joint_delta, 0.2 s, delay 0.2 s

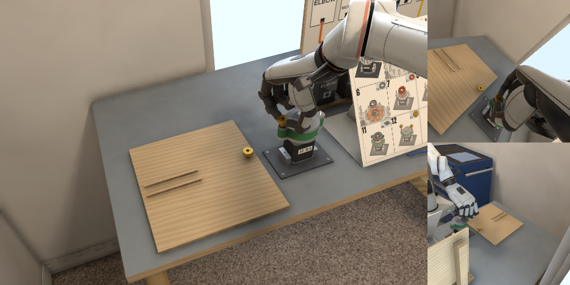R joints 21 -7 112 8 50 -48, 567 -112 120, 0 0 -100, 100 5 0, 5, tips 24 47 153, 25 85 154, 9 61 98, -14 57 87, -30 57 79. Torso joints 300. Camera 107 315 635, 65 -35 -67, -53 -85 -7

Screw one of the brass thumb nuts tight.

R423469527238454963495t502508497i501493498m500500494r500502494l500502495
